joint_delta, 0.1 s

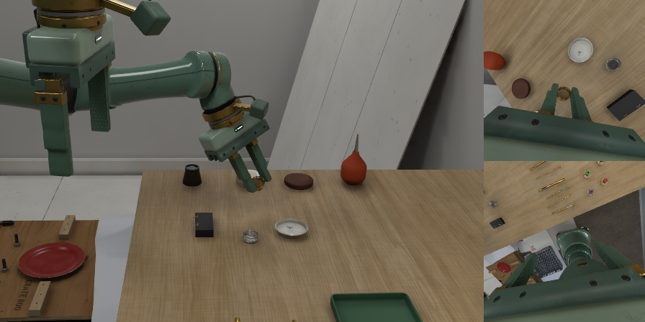R joints 131 3 -91 85 -97 115 -135, 406 42 279, 0 0 -100, 0 -100 0, 110. L joints 48 61 -27 95 88 -94 -3, 570 436 59, 46 0 -89, -67 -66 -34, 25. Torso joints 272. Camera 617 -516 512, -7 91 -40, 100 9 3

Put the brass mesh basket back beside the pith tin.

R499500499501499499501500 L407531570519498609499497 T501
